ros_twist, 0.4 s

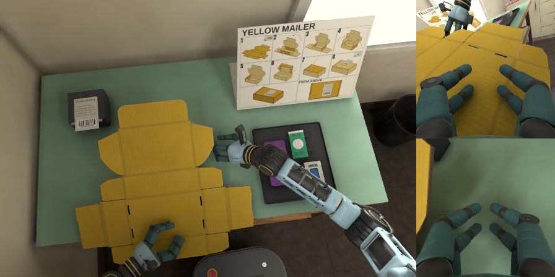R 555 44 56, 51 56 -65, 43 -82 -36, 12, tips 19 -14 131, 19 14 131, -19 14 131, -19 -14 131. L 307 229 28, 52 -83 -21, -80 -39 -46, 40, tips 19 28 131, 19 -28 131, -19 -27 131, -19 27 131. Base. Camera 236 149 1104, 31 -7 -95, -17 -99 1

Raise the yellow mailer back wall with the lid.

right_twist: {linear: {x: 0.000, y: 0.111, z: -0.012}, angular: {x: 0.62, y: 0.21, z: -0.03}}
right_gripper: {position: 0.012}
right_thumb: {thumb_x: 0.000, thumb_y: 0.000, thumb_z: 0.000}
right_index: {index_x: 0.000, index_y: 0.000, index_z: 0.000}
right_middle: {middle_x: 0.000, middle_y: 0.000, middle_z: 0.000}
right_ring: {ring_x: 0.000, ring_y: 0.000, ring_z: 0.000}
left_twist: {linear: {x: -0.002, y: 0.002, z: -0.001}, angular: {x: -0.01, y: -0.12, z: -0.01}}
left_gripper: {position: 0.040}
left_thumb: {thumb_x: 0.000, thumb_y: 0.000, thumb_z: 0.000}
left_index: {index_x: 0.000, index_y: 0.000, index_z: 0.000}
left_middle: {middle_x: 0.000, middle_y: 0.000, middle_z: 0.000}
left_ring: {ring_x: 0.000, ring_y: 0.001, ring_z: 0.002}
cmd_vel: {linear: {x: 0.000, y: 0.000}, angular: {z: 0.000}}
